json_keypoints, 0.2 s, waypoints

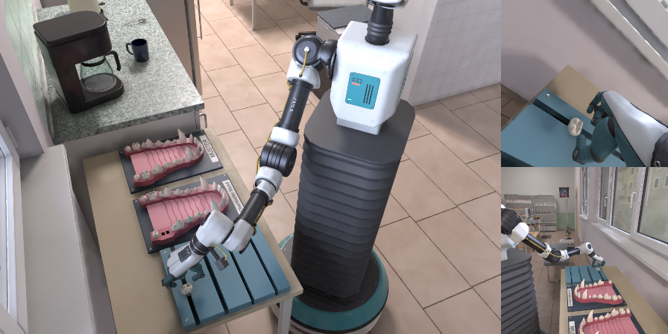R 647 -301 27, 3 -2 -100, 74 -67 4, 28, tips 16 17 106, 16 77 107, 7 43 74, -10 40 66, -21 39 59. Base. Camera 1180 159 1145, -65 -31 -69, -42 91 0
{"arm": {"points": [643.7, -298.2, 146.4, 629.4, -284.7, 25.7, 664.6, -316.9, 27.4], "thumb": [15.9, 17.2, 106.4], "index": [16.2, 76.7, 107.4], "middle": [6.5, 43.2, 73.9], "ring": [-9.9, 40.0, 66.0], "little": [-21.1, 39.3, 59.4]}, "base": [0.0, 0.0, 0.000]}

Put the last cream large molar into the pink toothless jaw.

{"arm": {"points": [643.6, -297.7, 142.6, 629.9, -284.7, 21.8, 664.8, -316.7, 23.7], "thumb": [15.8, 18.2, 106.3], "index": [15.9, 76.1, 107.0], "middle": [6.5, 43.5, 73.6], "ring": [-10.0, 40.6, 65.1], "little": [-21.4, 39.3, 58.7]}, "base": [0.1, 0.0, 0.000]}
